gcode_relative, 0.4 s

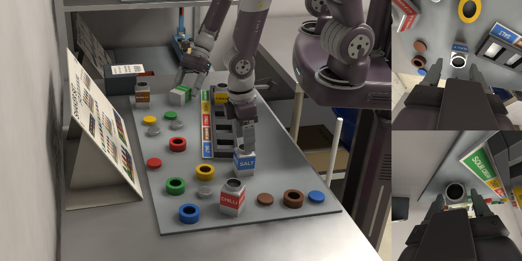R 494 -149 45, 32 58 -75, -87 48 0, 66. L 300 283 118, -14 -2 -99, 27 -96 -2, 66. Base. Camera 377 1403 796, 4 -86 -51, -100 -6 2

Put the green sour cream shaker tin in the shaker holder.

T1 G91 G1 X-0.7 Y-3.5 Z-2.2 A6.3 B-3.5 C-0.1 S66.1
T2 G91 G1 X0.1 Y-0.4 Z0.1
